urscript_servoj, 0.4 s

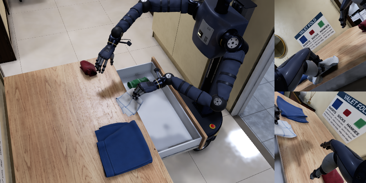R joints 84 29 -93 67 87 -33 0, 723 -97 907, 17 13 -98, 77 60 21, 96, tips 15 -12 123, 21 104 125, 4 106 126, -12 107 122, -28 104 102. L joints 42 38 -68 106 -21 -62 82, 626 138 857, 62 0 -78, -78 0 -62, 0, tips 15 -35 125, 22 -50 126, 4 -50 126, -12 -48 122, -28 -88 110. Torso joints 652. Base. Camera 1085 1075 2046, -30 -60 -74, -92 38 6
servoj([1.4634, 0.5147, -1.6291, 1.1734, 1.5231, -0.5737, 0.0053]) # right
rq_move(0) # right
set_thumb([0.015, -0.012, 0.123]) # right
set_index([0.021, 0.104, 0.125]) # right
set_middle([0.004, 0.106, 0.126]) # right
set_ring([-0.012, 0.107, 0.122]) # right
set_little([-0.028, 0.104, 0.102]) # right
servoj([0.7344, 0.6703, -1.1803, 1.8584, -0.3610, -1.0735, 1.4300]) # left
rq_move(254) # left
set_thumb([0.015, -0.035, 0.125]) # left
set_index([0.022, -0.050, 0.126]) # left
set_middle([0.004, -0.050, 0.126]) # left
set_ring([-0.012, -0.048, 0.122]) # left
set_little([-0.028, -0.088, 0.110]) # left
set_torso([0.652])
set_base([0.000, 0.000, 0.0000])

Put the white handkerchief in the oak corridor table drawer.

servoj([1.4615, 0.5143, -1.6293, 1.1723, 1.5230, -0.5719, 0.0042]) # right
set_index([0.021, 0.106, 0.124]) # right
set_little([-0.028, 0.104, 0.103]) # right
servoj([0.9358, 0.6600, -1.1500, 1.9017, 0.1345, -1.2438, 1.1931]) # left
rq_move(255) # left
set_thumb([0.019, -0.070, 0.108]) # left
set_index([0.018, -0.030, 0.115]) # left
set_middle([0.005, -0.040, 0.120]) # left
set_ring([-0.012, -0.047, 0.122]) # left
set_little([-0.028, -0.089, 0.110]) # left
set_torso([0.653])
set_base([0.000, 0.000, -0.0001])
